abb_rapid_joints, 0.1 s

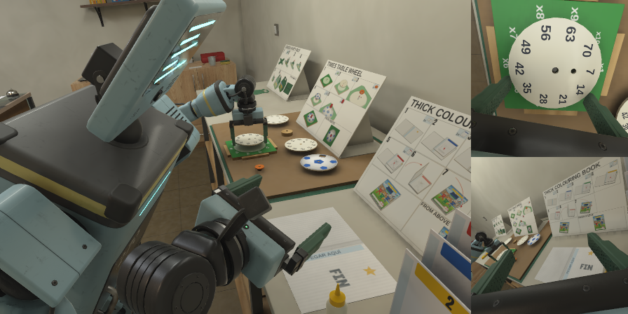R joints 68 37 -1 142 -101 70 29, 433 -140 261, 53 84 -14, 78 -54 -33, 110. L joints -24 69 76 112 -95 112 100, 288 598 58, -1 1 -100, 99 15 0, 108. Torso joints 345. Base. Camera 442 -524 520, -17 89 -42, 99 15 -9
T_ROB_R: MoveAbsJ [68.4,37.2,-1.1,141.8,-100.7,69.5,28.7], vmax, fine, tool0;
T_ROB_R: g_MoveTo 110.0;
T_ROB_L: MoveAbsJ [-24.0,68.6,75.7,112.1,-95.5,111.7,99.9], vmax, fine, tool0;
T_ROB_L: g_MoveTo 108.4;
Set_torso [344.7];
Set_base [0.0,0.0,0.0];

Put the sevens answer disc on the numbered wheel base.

T_ROB_L: MoveAbsJ [-24.5,68.6,75.8,112.3,-95.3,111.3,100.1], vmax, fine, tool0;
T_ROB_L: g_MoveTo 100.6;
